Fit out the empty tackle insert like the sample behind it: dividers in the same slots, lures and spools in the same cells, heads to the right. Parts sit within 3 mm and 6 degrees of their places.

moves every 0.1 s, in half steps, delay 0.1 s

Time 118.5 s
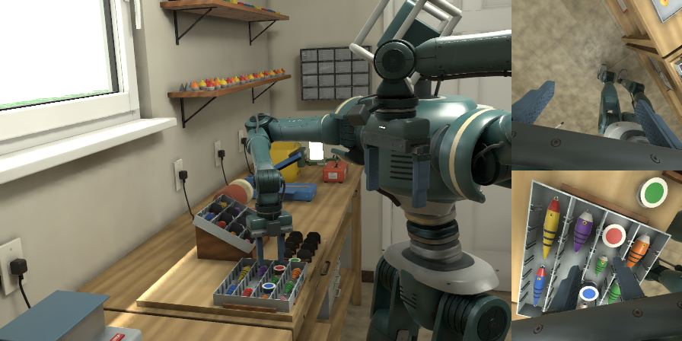C513 R506630570501600499595499530044e502552642 L557556456501600500460500592110e628501435

B497505469
B496507453
B495509442
B494509436
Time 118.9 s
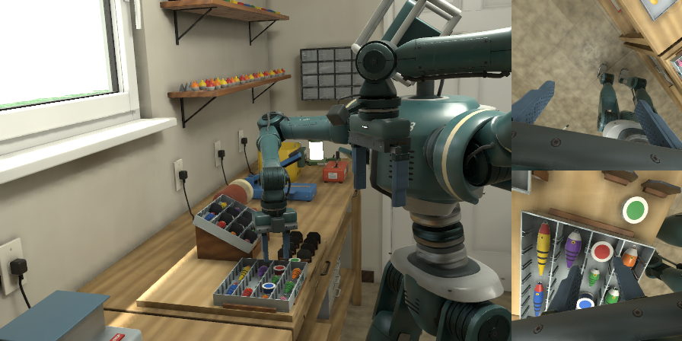C513 R512630580501600499598499518044e517552652 L548556461501600500472500596110e616501430

B494509436
B495508443
B497507457
B498504473
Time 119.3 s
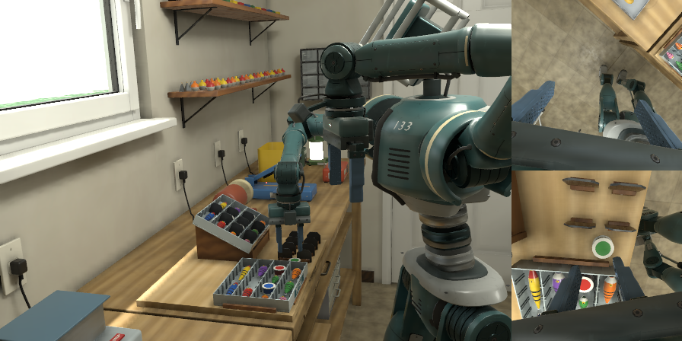C513 R521630592500600499600500501044e539552662 L536556469501600500489500599110e598501427

hold
hold
hold
hold
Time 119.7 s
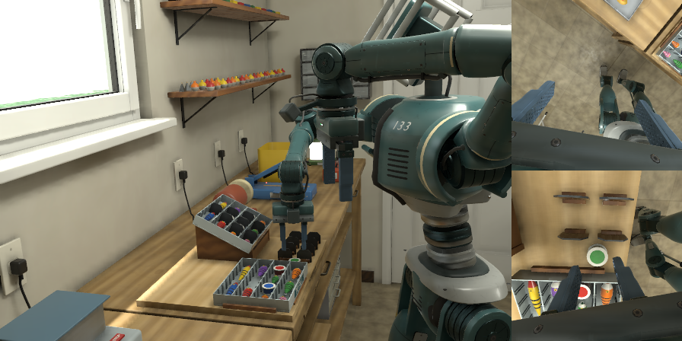C513 R522630594501600499600499500044e541552663 L535556469501600500490500600110e596501427

hold
hold
R503512501
R503524501
R503534501
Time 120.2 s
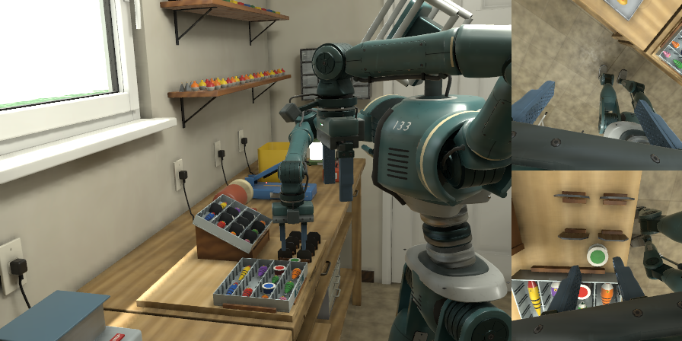C513 R523632594501600499600499500044e541553663 L535556469501600500490500600110e597501427

R500538500
R500538500
R500532500
R500520500
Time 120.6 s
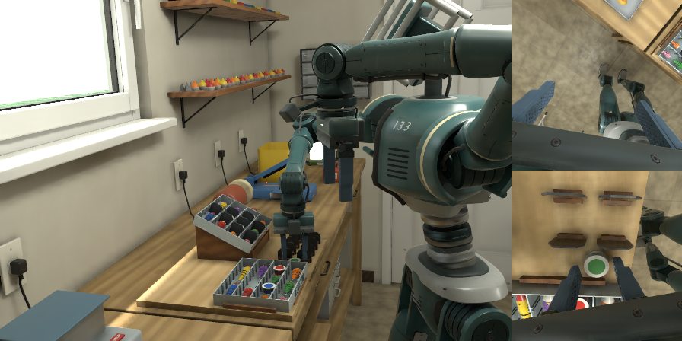C513 R523639594501600499600499499044e539557661 L535556469501600500490500600110e597501427

hold
R500502500
R500500500500500500460
R500500500500500500460
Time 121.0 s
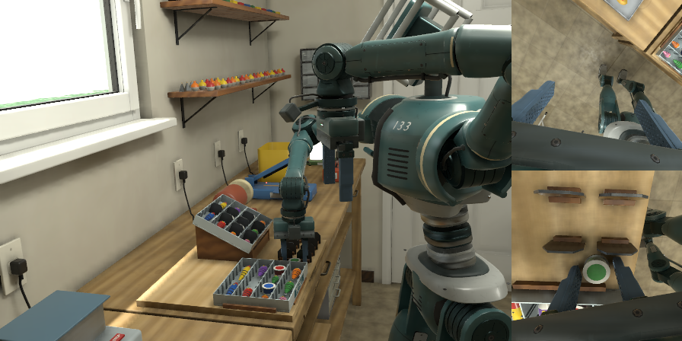C513 R523641594501600499600499500040e539557661 L535556469501600500490500600110e597501427

R500500500500500500460
hold
R500498500
R500486500
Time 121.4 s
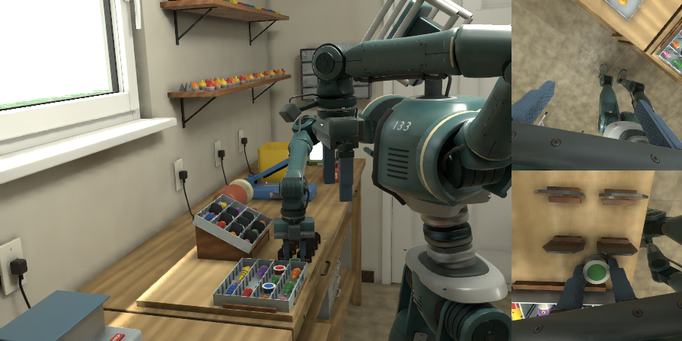C513 R523641594501600499600499500031e539557661 L535556469501600500490500600110e597501427

R500468500
R494448494500494500500
R487438485500482500500
R472456467500462500500e468476472
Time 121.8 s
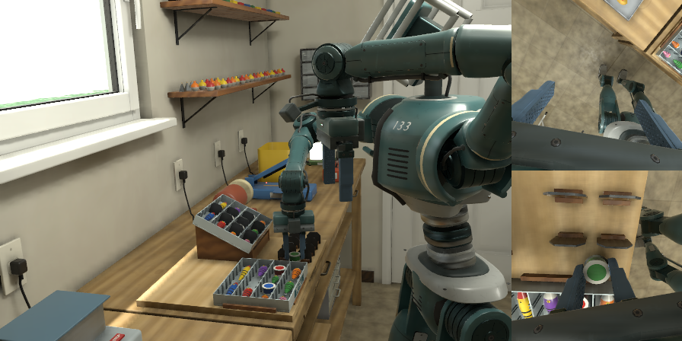C513 R522633593500600499600500503031e539553662 L535556469501600500490500600110e597501427

R457482448500440500500e446484450
R448498440502428499500e438490439
R443500436500424500500
R443498436498422501500
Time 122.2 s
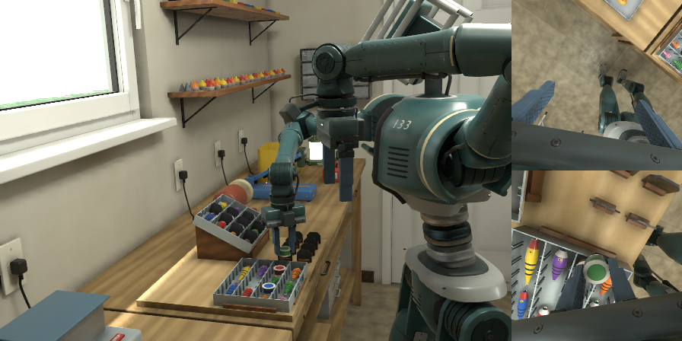C513 R511629580501600500585499553031e527551649 L535557469501600500490500600110e597501427

R442498434498422501500
R445502435500422500500
R447502438500426500500
R460508454498444501500
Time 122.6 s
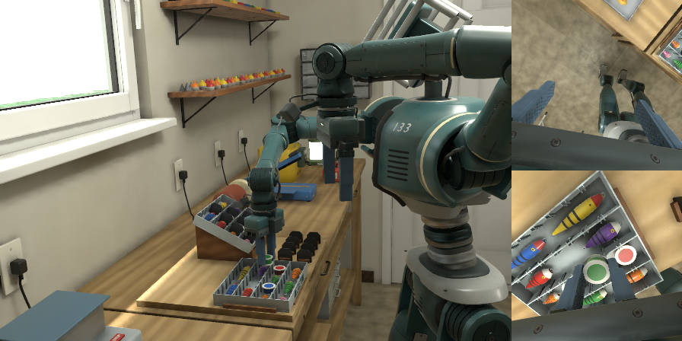C513 R500629568502600500549499587031e518551635 L535556469501600500490500600110e597501427

R473512469498462501500
R487514485498480501500
R495514496
R500510500
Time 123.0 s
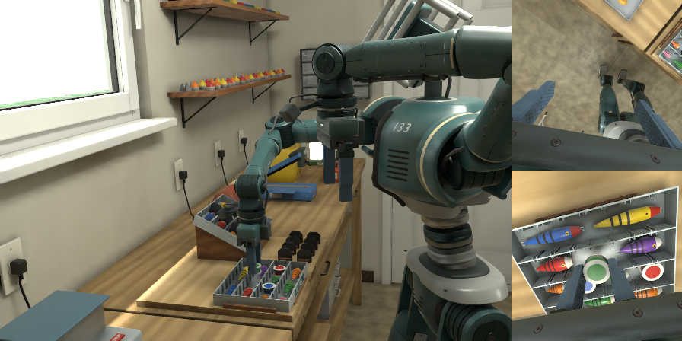C513 R495632562501600499527500596031e516553630 L535556469501600500490500600110e597501427

R501504502501500502500
hold
hold
hold
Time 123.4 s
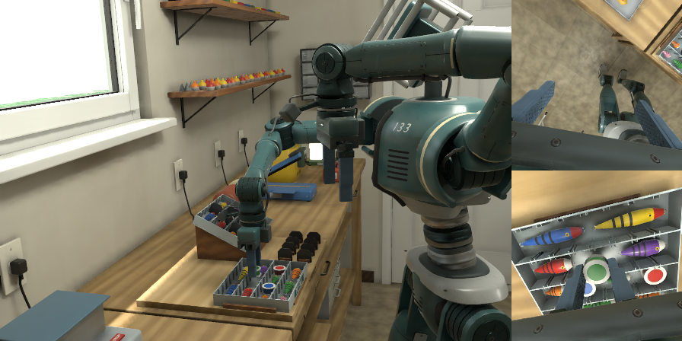C513 R495633562500600500526500596031e517554630 L535556469501600500490500600110e597501427

R499502498
R497506499
R498508501
R500510500
R500512500
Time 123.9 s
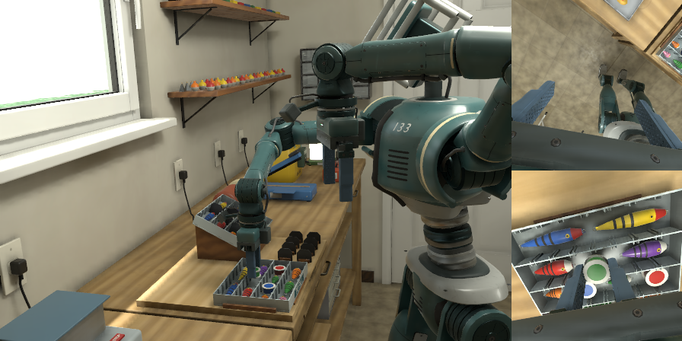C513 R495634562500600500526500596031e516554630 L535556469501600500490500600110e597501427

R500512500
R500512500
R500512500
R500512500
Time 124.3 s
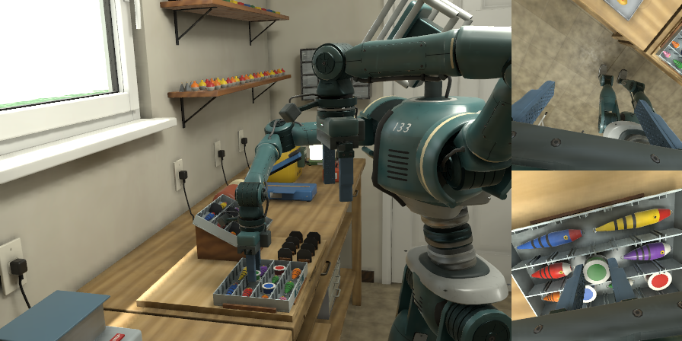C513 R495636562501600500526500596031e516556629 L535556469501600500490500600110e597501427

R500510500
R500510500
R500510500
R500512500
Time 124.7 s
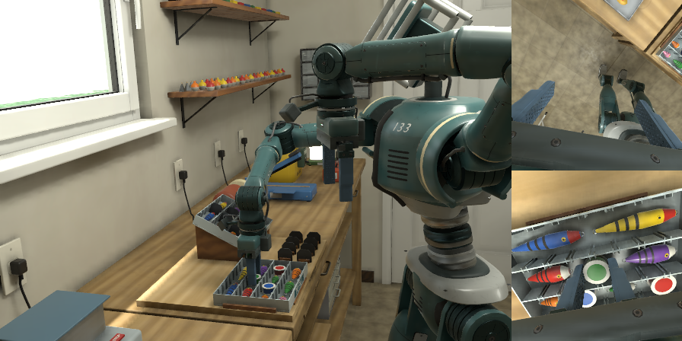C513 R495639562500600500527500596031e516557629 L535556469501600500490500600110e597501427

R500510500
R502506499e498498492
hold
R500502500
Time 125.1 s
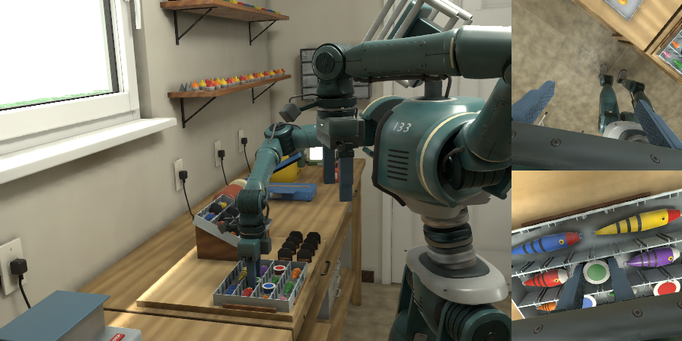C513 R495640562501600500526500596031e516557628 L535556469501600500490500600110e596500427

hold
R500500500
hold
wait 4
R498500501500500500510
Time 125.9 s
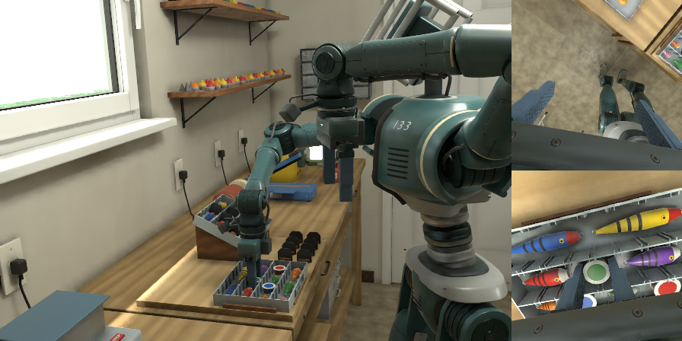C513 R495640562500600500526500596031e516557628 L535556469501600500490500600110e596501427

R498500501500500500509
R500500500
hold
R500496500
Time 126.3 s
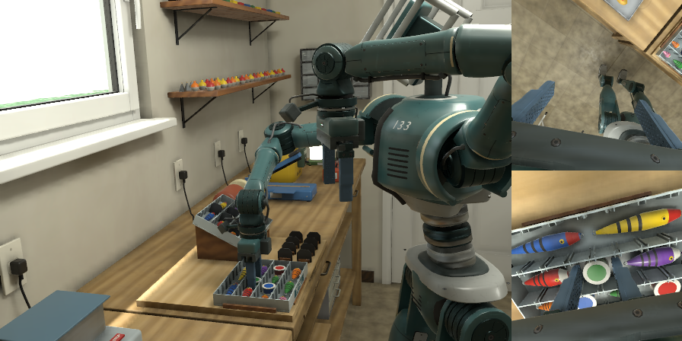C513 R495640562500600500527500596040e516557628 L535556469501600500490500600110e596500427

R500482500
R500466500
R500454500
R503454505
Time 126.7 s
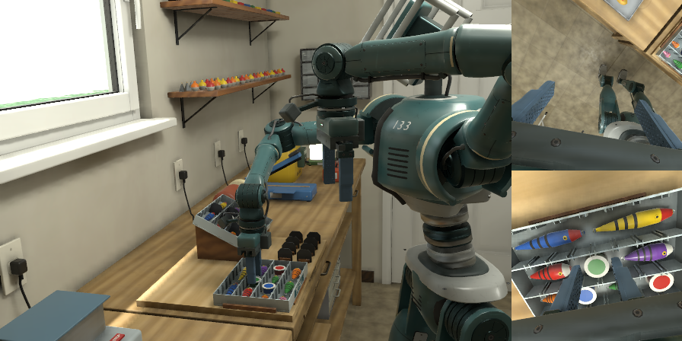C513 R495634562500600500526500596040e516554629 L535556469501600500490500600110e596500427

R513472515
R529490532501500497472
R548498553
R563500570
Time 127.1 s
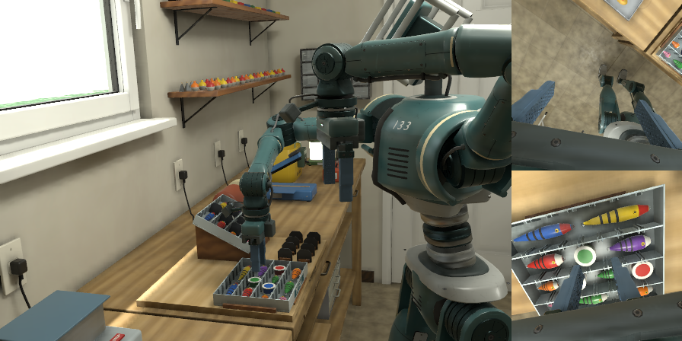C513 R501630569501600500526500596030e520551637 L535556469501600500490500600110e596501427

R569500578
R570500580
R571500582
R570500580e570490575
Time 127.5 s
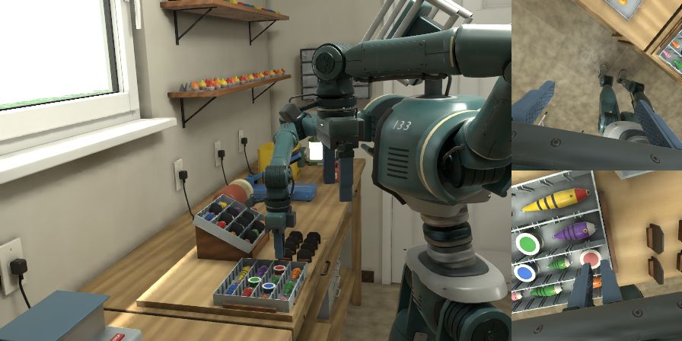C513 R516630586501600499527500596012e532551655 L535556469501600500490500600110e596501427

R567500575
R559500563
R538500543
R520500523
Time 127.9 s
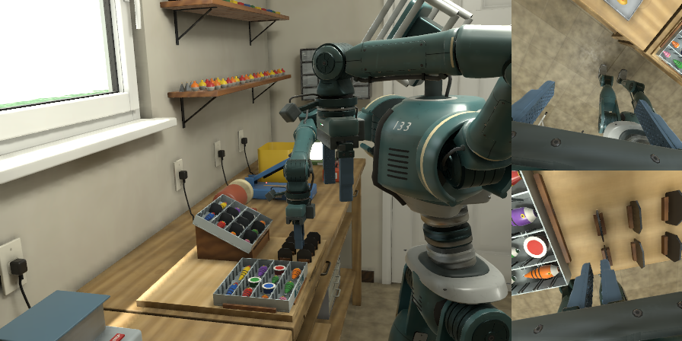C513 R529630600501600499527501596012e547550667 L535556469501600500490500600110e597501427

R508500509
hold
hold
R500510500
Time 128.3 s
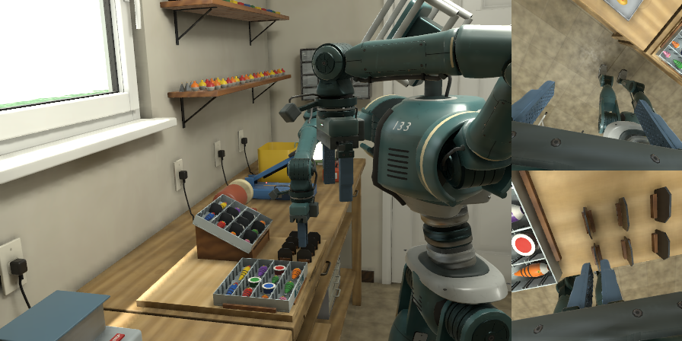C513 R529630600502600499527500596012e549550668 L535556469501600500490500600110e597501427

R503520501
R503526501500502500500
R500528500
R500522500
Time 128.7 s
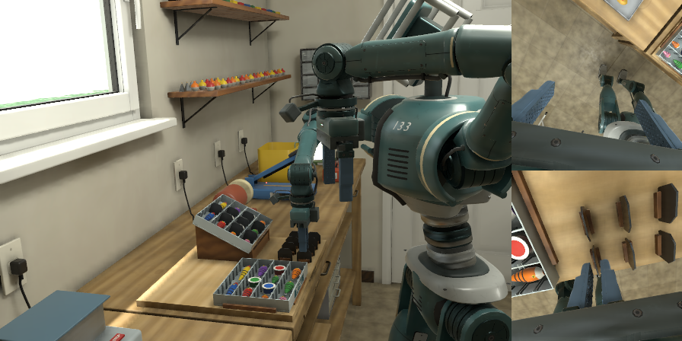C513 R530635600502600499527500596012e548552668 L535556469501600500490500600110e597501427

R500512500
R500504500
R500502500500500500488
hold
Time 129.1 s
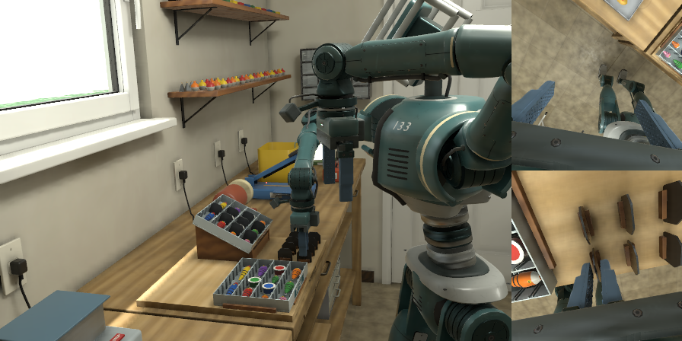C513 R530636600502600499527500596009e547553667 L535556469501600500490500600110e597501427

hold
hold
R500498500
R500484500
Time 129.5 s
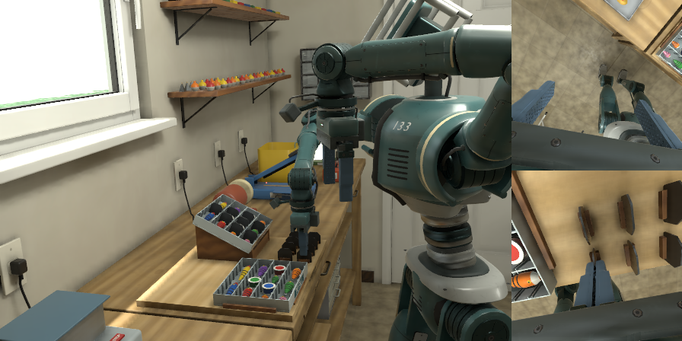C513 R530636600502600499527500596001e547553667 L535556469501600500490500600110e597501427

R500468500
R499446498
R493432495
R473450481
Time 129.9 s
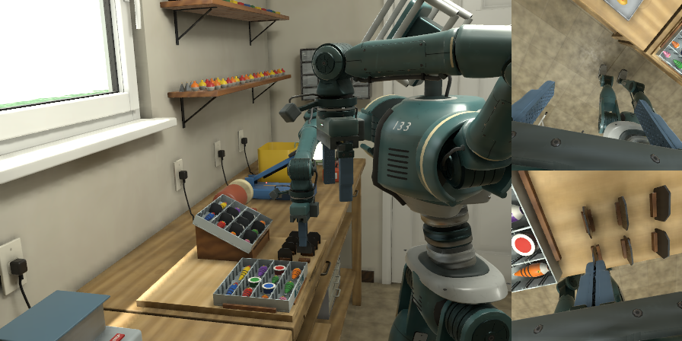C513 R529626600501600499527500596001e549549669 L535556469501600500490500600110e597501427

R451474461e446478466
R426494443
R407500428
R401502423
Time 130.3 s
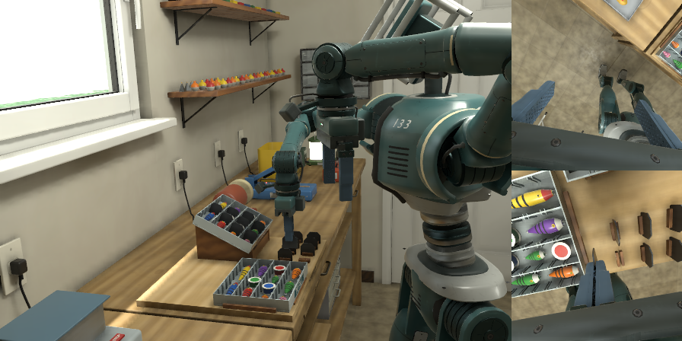C513 R511623587502600500527500596001e534546657 L535556469501600500490500600110e596500427

R400500421499498503500
R401500423
R403502426e446504413
R416512437e458506421
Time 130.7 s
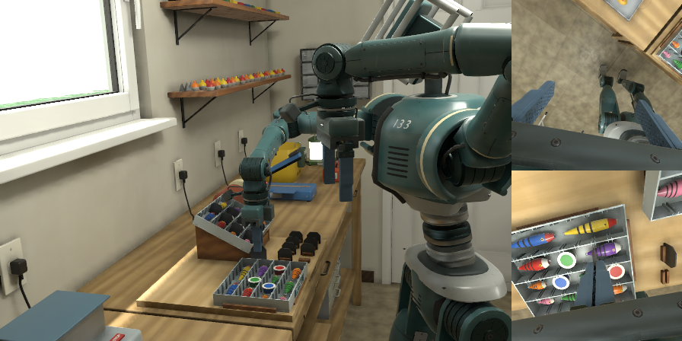C513 R493623572501600500527500596001e520547638 L535556469501600500490500600110e596500427

R436520451
R465522474
R486518492
R497512502500500500500
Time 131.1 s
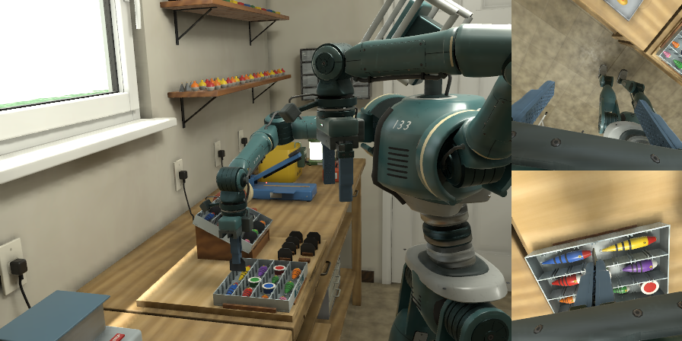C513 R484627565501600500527500596001e516550629 L535556469501600500490500600110e596500427

hold
hold
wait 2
R500504500
R500508500
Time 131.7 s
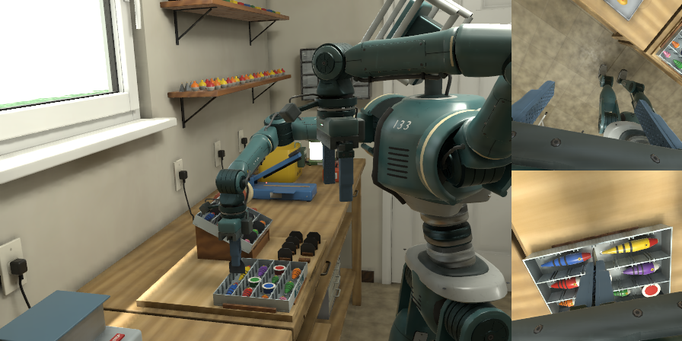C513 R484628565501600500527500596001e516550629 L535556469501600500490500600110e596500427

R500510500
R500510500
R500510500
R500510500
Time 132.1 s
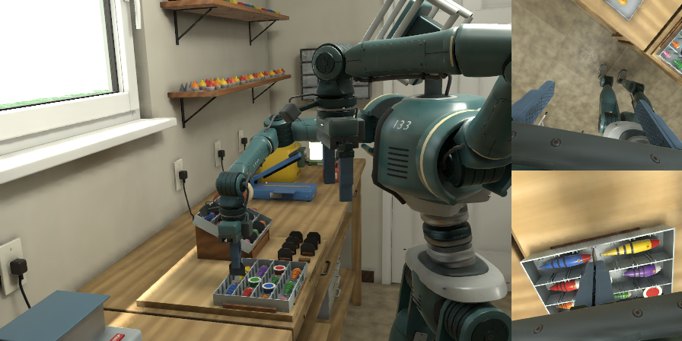C513 R484630565501600500526500596001e516552628 L535556469501600500490500600110e596500427

R500510500
R500510500
R500510500
R500510500
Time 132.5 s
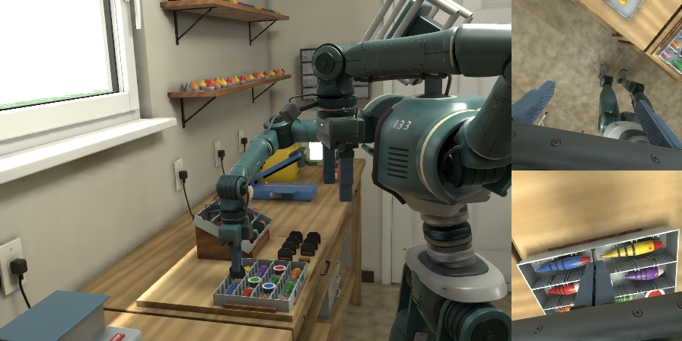C513 R484632565501600500527500596001e516553628 L535556469501600500490500600110e596500427

R500510500498500501500
R500508500
R500510500
R500510500
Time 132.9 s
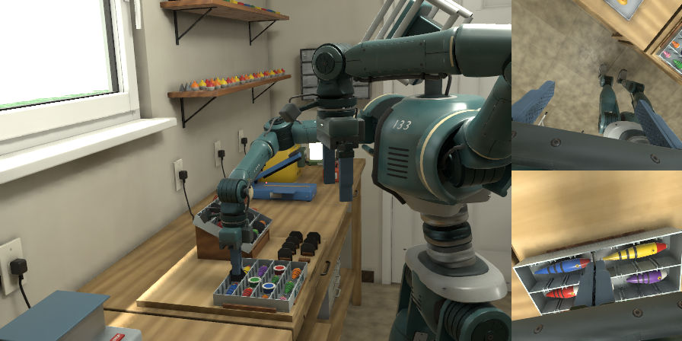C513 R484634565501600499527501596001e516554628 L535556469501600500490500600110e596500427

R500510500
R500508500
hold
hold
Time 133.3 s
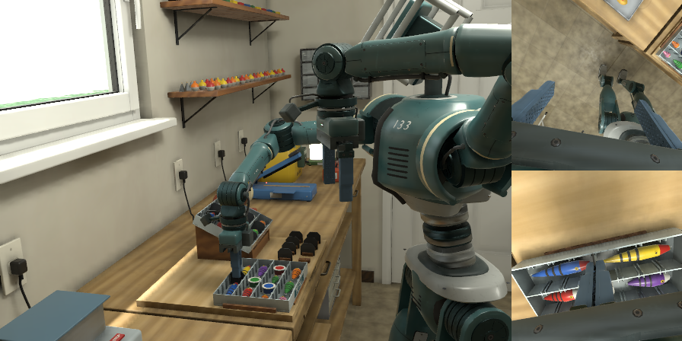C513 R484636565501600499527501596001e516555628 L535556469501600500490500600110e596500427

R500502500500500500511
hold
hold
hold
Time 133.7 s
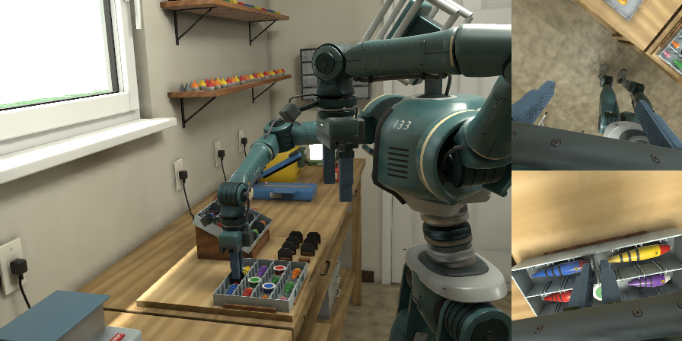C513 R484636565501600499527501596012e516555628 L535556469501600500490500600110e596500427

R500490500
R500476500
R500454500
R503430501
